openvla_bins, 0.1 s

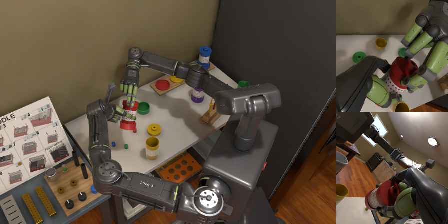R -158 -42 1430, -16 97 16, 7 17 -98, 62, tips 14 13 124, 23 91 128, 6 90 125, -11 43 56, -22 42 51. L -167 16 1439, 74 32 59, 54 23 -81, 51, tips 14 -12 125, 23 -77 125, 5 -78 126, -10 -43 56, -22 -42 51. Base. Camera 2148, 5 -66 -75

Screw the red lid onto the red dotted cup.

129 128 128 123 158 133 126 128 128 128 128 128 128 128 128 128 128 128 128 128 128 128 128 128 128 130 114 126 94 128 128 128 128 128 128 128 128 128 128 128 128 128 128 128 128 128 128
